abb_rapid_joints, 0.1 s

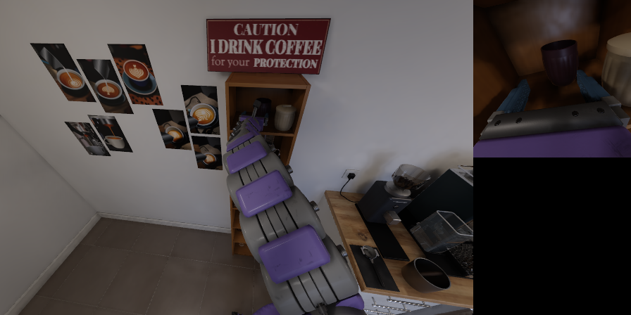R joints -4 9 -15 21 -104 7 -43, 773 133 663, 98 -14 -11, -14 -99 0, 94. Torso joints 331. Base. Head 6 39. Camera 59 152 981, 77 8 -63, 10 -99 0
MoveAbsJ [-4.4,8.7,-15.1,21.1,-103.8,7.1,-43.1], vmax, fine, tool0;
g_MoveTo 94.0;
Set_torso [331.5];
Set_base [0.0,0.0,0.0];
Set_head [5.8,39.0];

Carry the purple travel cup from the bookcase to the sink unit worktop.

MoveAbsJ [-11.3,10.0,-10.1,20.2,-94.8,10.7,-58.7], vmax, fine, tool0;
Set_base [0.0,-0.1,0.0];
